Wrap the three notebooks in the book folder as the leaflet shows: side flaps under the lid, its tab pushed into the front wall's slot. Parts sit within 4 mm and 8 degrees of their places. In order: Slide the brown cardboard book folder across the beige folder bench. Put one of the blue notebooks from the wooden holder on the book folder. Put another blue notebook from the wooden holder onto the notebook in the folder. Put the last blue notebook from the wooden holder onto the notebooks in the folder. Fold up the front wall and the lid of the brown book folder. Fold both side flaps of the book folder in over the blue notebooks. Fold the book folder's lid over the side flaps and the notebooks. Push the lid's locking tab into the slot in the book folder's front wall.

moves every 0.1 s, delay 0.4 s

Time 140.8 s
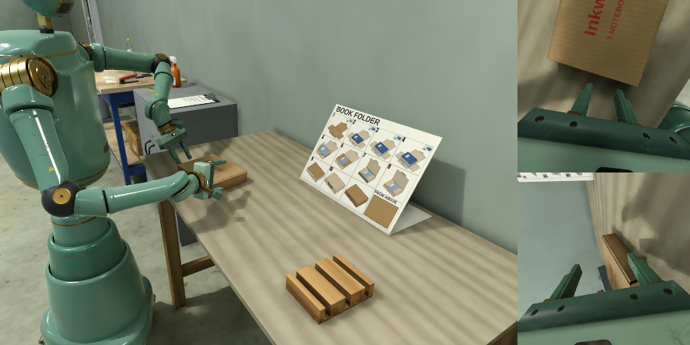C525 R469631519547525584488597478084e378609440 L429640568541591492433524429040e395558637

R497500502 L502498498500500500520
R500498494 L496493506
R502494485500500502500 L489486512499500499500
R493487477497504503500e497482469 L491470510
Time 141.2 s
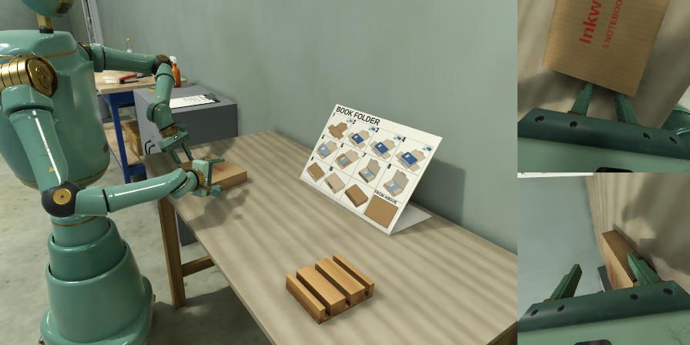C525 R467631522548526584488597477084e378609441 L431641565541591493433524429040e397559632

R479482476494507505500e491472454 L499456502
R470481477492508506500e484472457 L510453490502499500500
R470481480493508505500e478481470 L518458483504499499500
R476484484494507504500e478490483 L519468482504499499500
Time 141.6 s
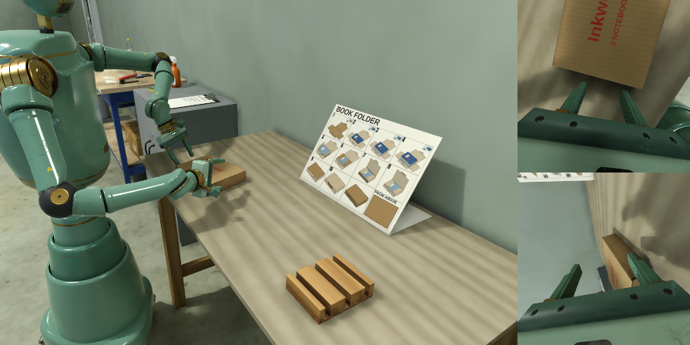C525 R468630517548528583486596476084e378608439 L428636568541591492433524430060e396557636

R483489488495505503500e483496491 L515480485504499500500
R491494494498503502500e491499496 L509490491
Re498500499 L503496497
hold
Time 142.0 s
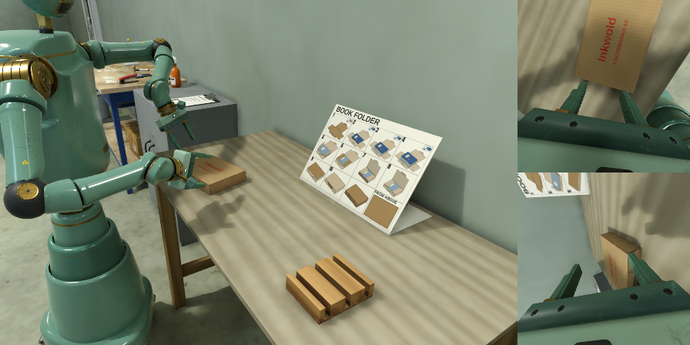C525 R456622507555540573476592468084e371598422 L433618563542590496434527430060e398543633

hold
hold
hold
L500500500
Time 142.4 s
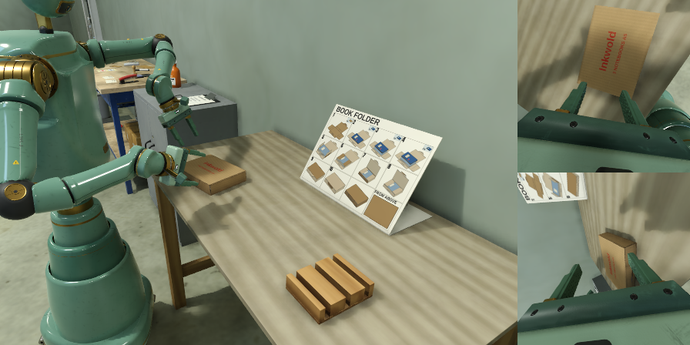C525 R453620505557543570472590467084e367597419 L436614560542591498435529430060e401539628

hold
L500500501
hold
L500500500
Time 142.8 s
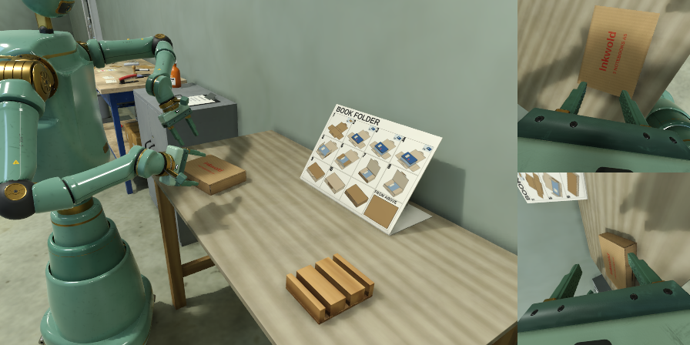C525 R453620505557543570472590467084e367597419 L436614560542591498435529430060e401538628

hold
hold
hold
hold
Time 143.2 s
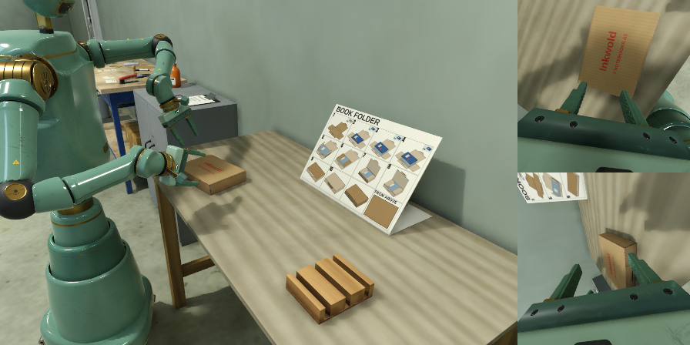C525 R453620505557543570472590467084e367597419 L436614560542591498435529430060e401539628

done
